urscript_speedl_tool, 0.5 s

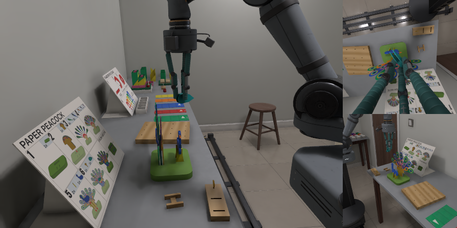R 25 183 737, 0 100 0, 57 0 -82, 21. Base. Camera 476, -1 32 95, 100 4 0

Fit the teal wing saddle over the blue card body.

speedl(in_tool([0.085, -0.054, 0.094, 0.00, -0.01, -1.29]), a=5)
rq_move(222)
set_base([0.000, 0.000, 0.000])
